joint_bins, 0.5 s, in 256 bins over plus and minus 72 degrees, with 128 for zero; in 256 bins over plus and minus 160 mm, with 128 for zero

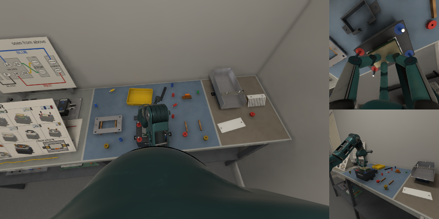R joints 6 2 129 21 -95 156, 409 7 978, 0 0 -100, -89 -46 0, 12, tips 0 -17 150, 12 7 149, -11 6 149. Torso joints 768. Base. Camera 97 -11 1648, 51 -8 -86, -16 -99 0

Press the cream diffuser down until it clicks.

128 126 125 128 133 126 41 128 125 129 132 130 130 123 131 130 128 128 128 128
